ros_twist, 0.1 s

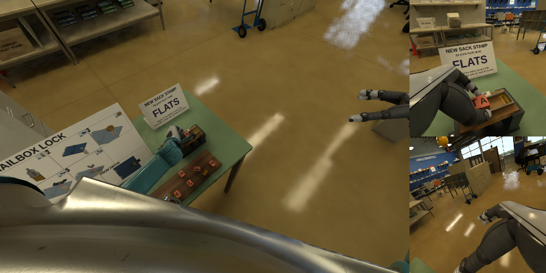R 492 -293 398, 33 79 -52, 91 -40 -4, 96, tips 15 -12 123, 21 106 124, 4 106 125. L 455 209 103, 52 -34 -78, -55 -83 -1, 18, tips 15 -24 124, 15 -69 125, 7 -44 65. Base. Head 16 57. Camera 85 19 726, 52 15 -84, 27 -96 0

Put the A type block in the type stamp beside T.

right_twist: {linear: {x: 0.000, y: 0.000, z: 0.000}, angular: {x: 0.00, y: 0.00, z: 0.00}}
right_gripper: {position: 0.096}
right_thumb: {thumb_x: 0.000, thumb_y: 0.000, thumb_z: 0.000}
right_index: {index_x: 0.000, index_y: 0.000, index_z: 0.000}
right_middle: {middle_x: 0.000, middle_y: 0.000, middle_z: 0.000}
left_twist: {linear: {x: 0.000, y: 0.000, z: 0.000}, angular: {x: 0.00, y: 0.00, z: 0.00}}
left_gripper: {position: 0.022}
left_thumb: {thumb_x: 0.000, thumb_y: 0.000, thumb_z: 0.000}
left_index: {index_x: 0.000, index_y: 0.000, index_z: 0.000}
left_middle: {middle_x: -0.005, middle_y: 0.000, middle_z: 0.015}
cmd_vel: {linear: {x: 0.000, y: 0.000}, angular: {z: 0.00}}
head: {pan: 0.00, tilt: 0.00}
